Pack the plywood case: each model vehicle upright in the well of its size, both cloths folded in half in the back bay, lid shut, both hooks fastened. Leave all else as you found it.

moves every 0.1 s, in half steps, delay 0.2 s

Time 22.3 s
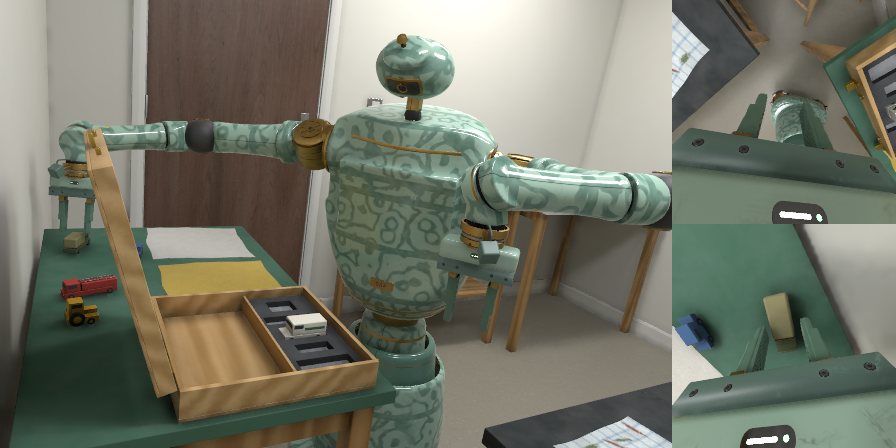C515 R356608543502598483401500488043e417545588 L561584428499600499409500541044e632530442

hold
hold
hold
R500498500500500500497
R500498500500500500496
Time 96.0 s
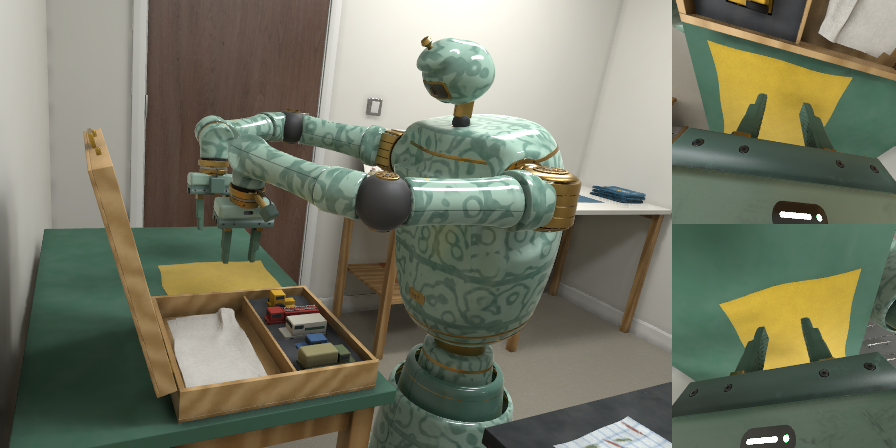C515 R438597539507599486590500544044e473534607 L461594492493599514410500456044e524543444

R509568502 L510568498
R506550502 L507550498500502500500
R503538500 L503538500
R500534500 L502534501
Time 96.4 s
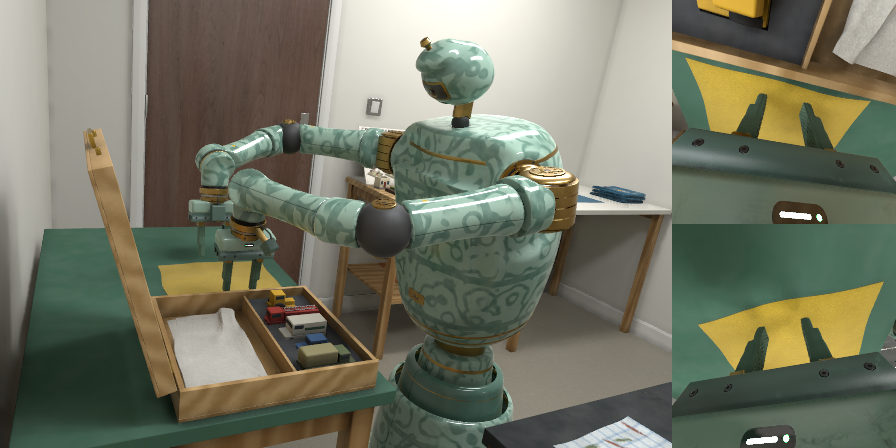C515 R440612539507599486590500545044e473541607 L463610492493599514410500456044e526554442

R500520500 L502520501
hold
R502506501500502500500
hold
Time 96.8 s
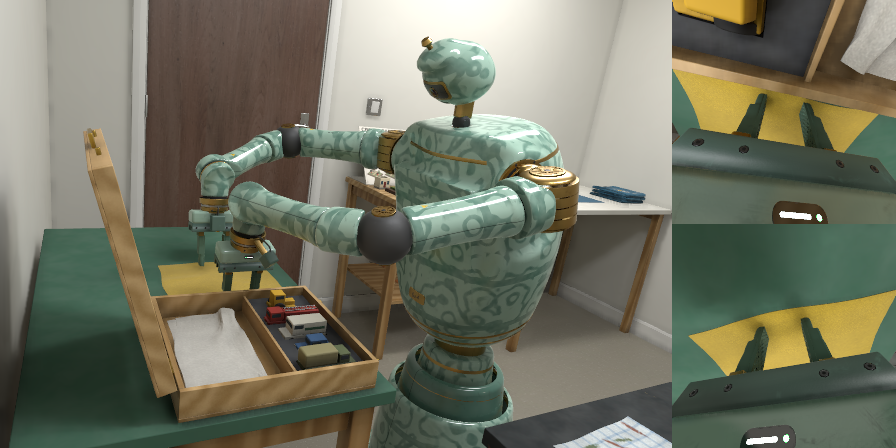C515 R440617539507599486590500545044e472544607 L463615492493599514410500456044e526557443

hold
R503506500500500500495 L503506500500500500495
hold
R500506500499500502495 L500506500500500500495
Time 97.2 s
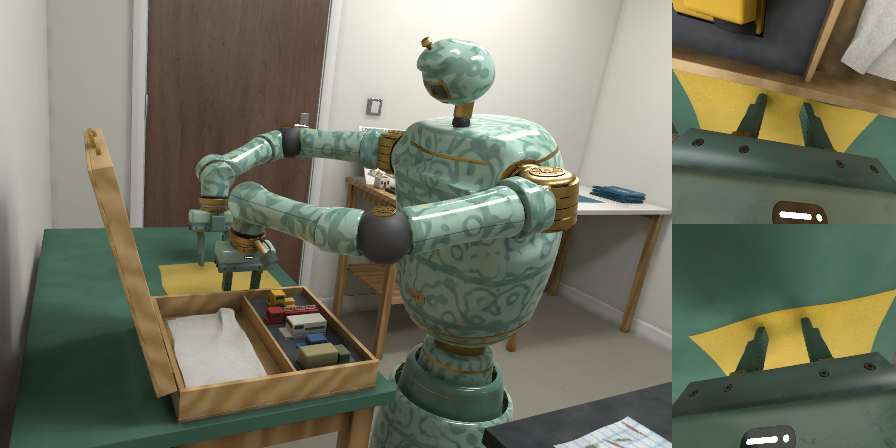C515 R440617539507599486590500544044e472544607 L463615491493599514410500456044e526557443

hold
R498506499500498500495 L498506499500500500495
hold
R497504497499500502495 L498506499500500500495
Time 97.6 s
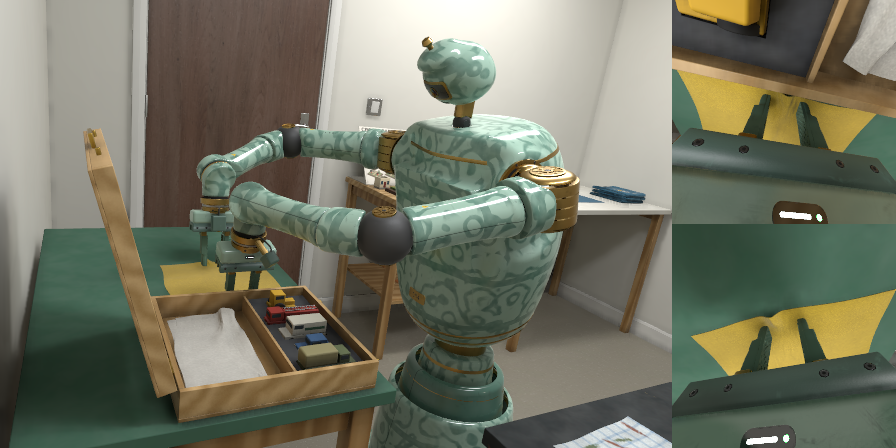C515 R441617540507599486590500544031e473544607 L463615492493599514410500456031e526557443

hold
R498506499499500502495 L498506499500500500495
hold
R498506499500500500495 L498506499500500500495
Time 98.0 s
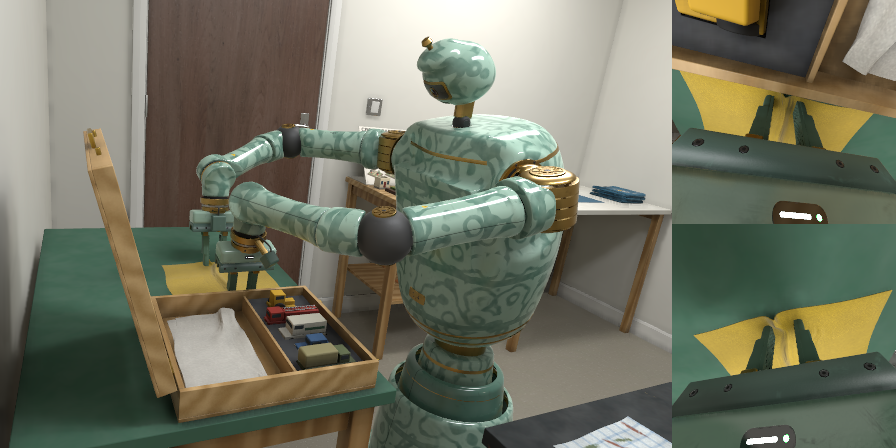C515 R440617540507599486590500544022e473544607 L463615492493599514410500456023e526557443

hold
R497506500500500500495 L500506500500500500495
hold
R498504499499498502496 L498506499500500500496
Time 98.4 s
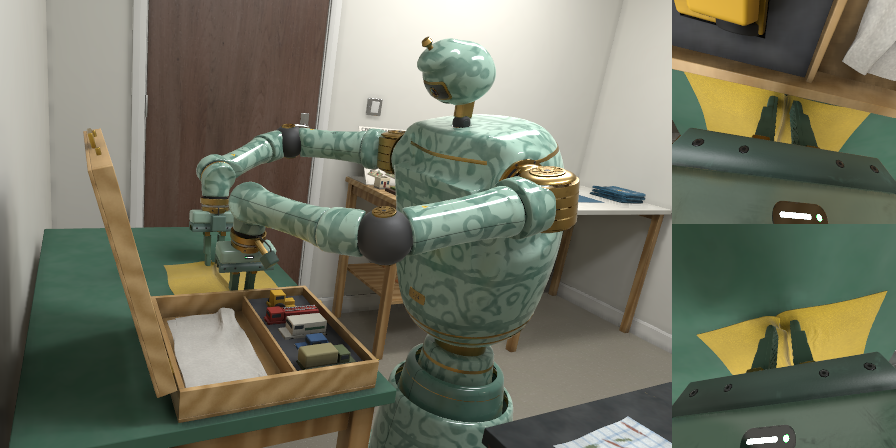C515 R440617540507599486590500544013e472544607 L463615492493599514410500456014e526557443

hold
R498506499500500500497 L498506499500500500497
hold
R499506502500500500497 L500506500498500499497
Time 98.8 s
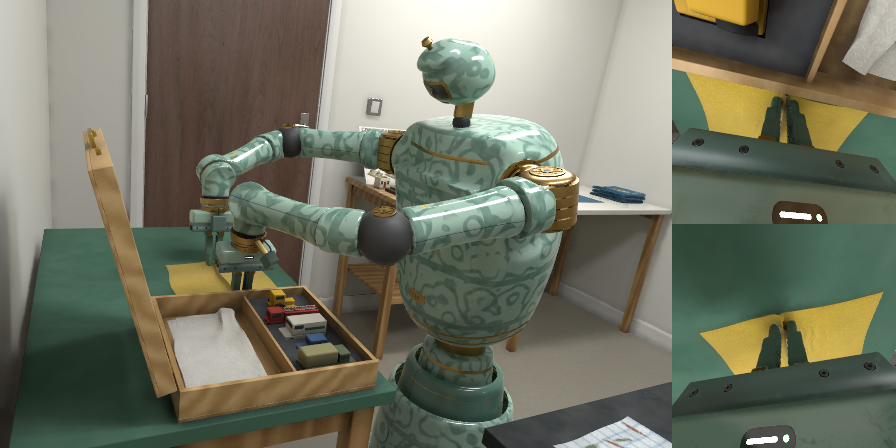C515 R440617539507599486590500544004e473544607 L463615492493599514410500456004e526557443

hold
hold
hold
R500482500 L501482498
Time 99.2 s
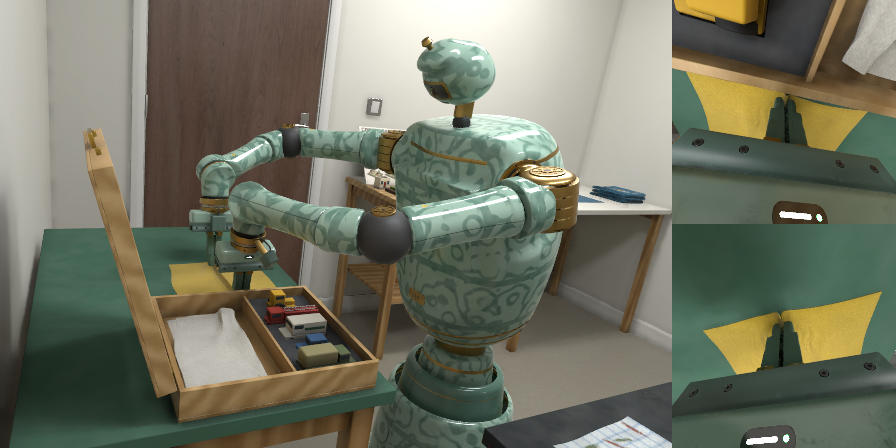C515 R440617539507599486590500544002e473544607 L463615492493599514410500456002e526557443

R498456499500500503505 L498456499499500502505
R491430492498500506500 L489432491498500506500
R482420484495500512500 L480420483495498512500
R473412476492500515500 L471412475492498515500
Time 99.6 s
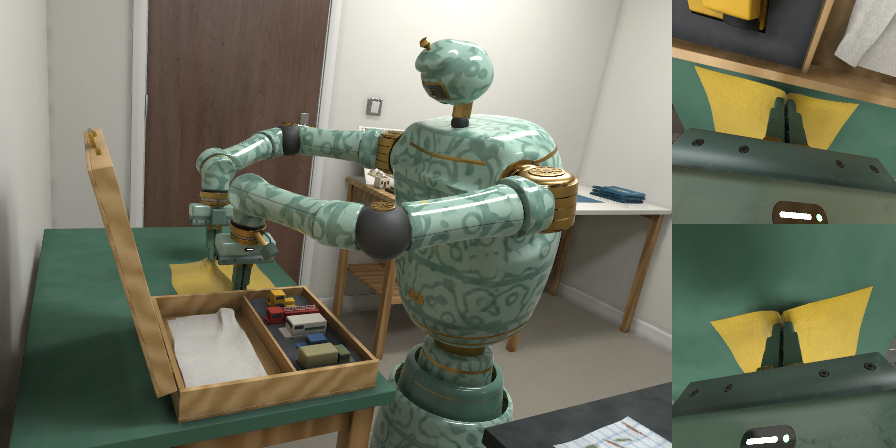C515 R440611539506599485590501544002e473542608 L462609491492599513410499456003e526555442

R468408472491500516500 L466408472491500516500
R467402471491498519500 L464402471491500519500e498446496
R468404469491498519500 L467404468491500519500e502450494
R474410453491500519500 L473410455490500518500e509452484
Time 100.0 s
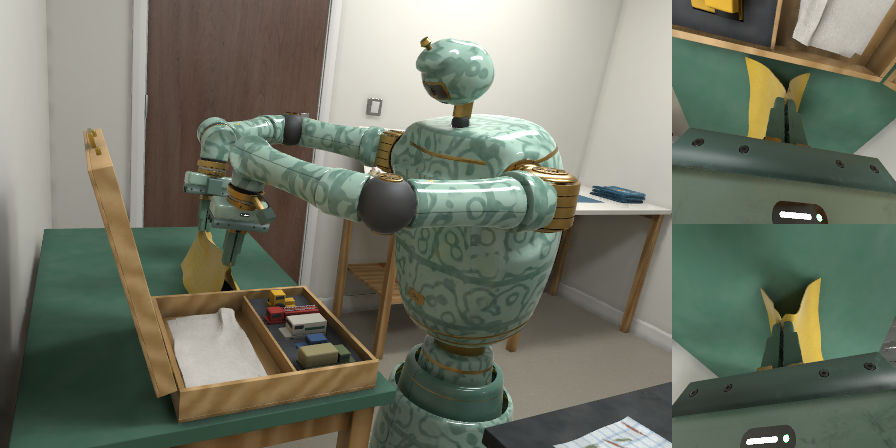C515 R433593534495598480589513544002e473536607 L456590486482598508411487456003e525543440

R483424437491500516500 L482422439491500516500
R500452421 L499452419494498510500
R518476407499500504500 L515478407
R527492399 L526494401500500500500
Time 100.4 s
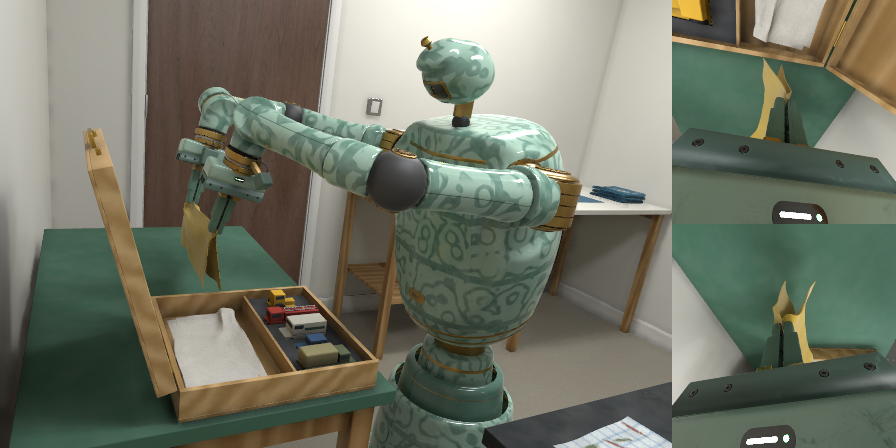C515 R428575523484595474586527543002e471528602 L451572476469595502414473457003e527533437

R530498399 L529498400
R530500402 L530500402
R530502402 L530502402
R530502402 L530502402
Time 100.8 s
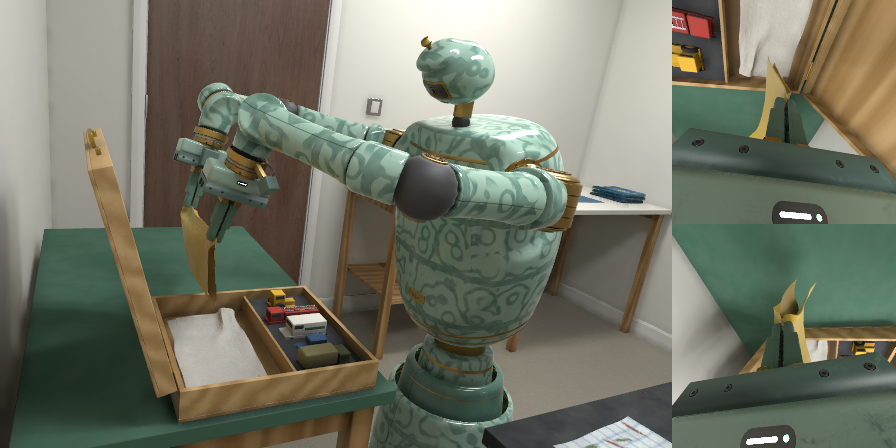C515 R433574502483595475586527543002e468526586 L456571454468595502414472457003e535532423

R530500402 L529502400
R530500402 L529500400e544510459
R532500403 L530500402
R531500407 L529500406
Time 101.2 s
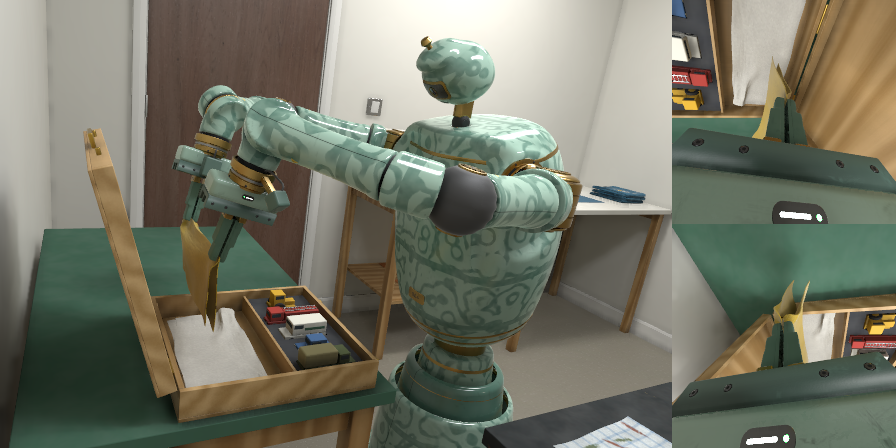C515 R439574480483595475586527543002e468525566 L462571433469595502414472457003e545533411

R526500416 L526500416
R519500439 L520500438
R512500462 L513500461
R505498483 L506498481
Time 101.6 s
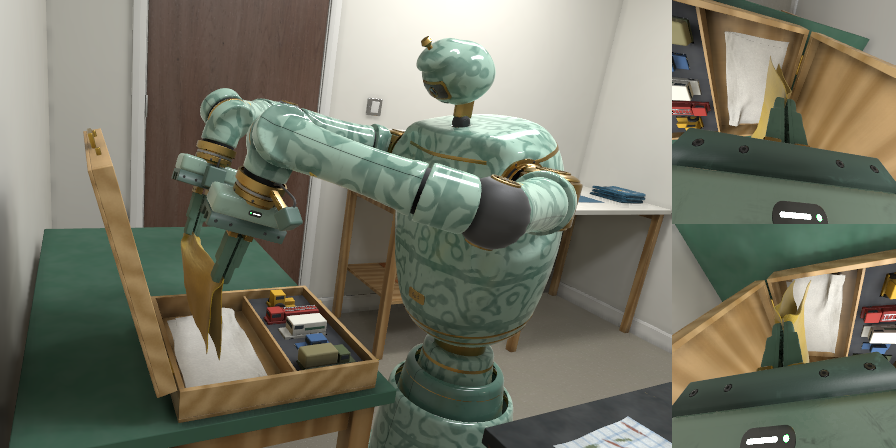C515 R445574461483595475586527543002e473526547 L467572414468595502414472457003e554534404

R502498494
hold
hold
hold
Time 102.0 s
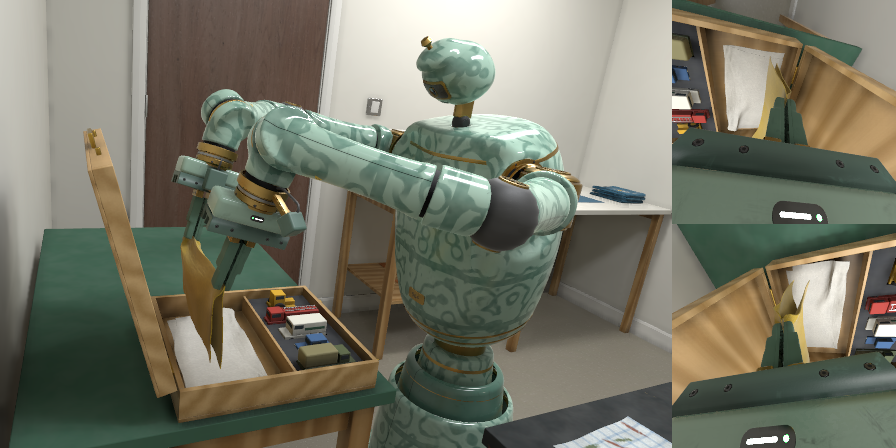C515 R446574458482595474586528543002e476526541 L468572410469595502414472457003e556534402

hold
hold
hold
hold
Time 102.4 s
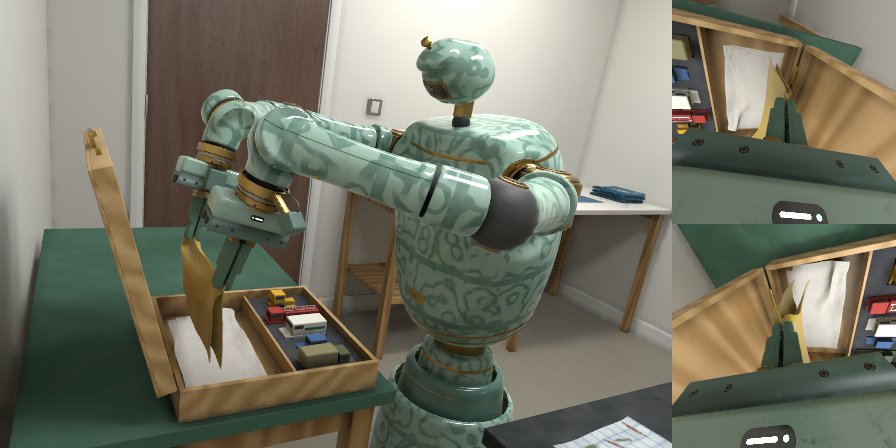C515 R446574458482595474586528543002e476526541 L468572410469595502414472457003e556534402

hold
hold
R484516494496500505500 L485516492498500506500
R468534485492500512500 L471534485494500513500
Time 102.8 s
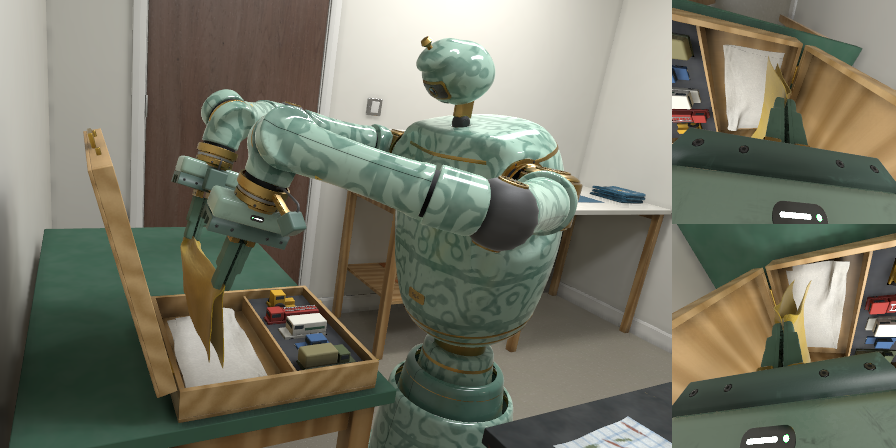C515 R446574458482595474586528543002e476526541 L468572410469595502414472457003e556534402

R462540480494500513500 L463542481494500513500
R463532481494500513500 L463534481494500513500
R468528485494500510500 L466526484494500510500
R471528488495502509500 L472526486495500509500
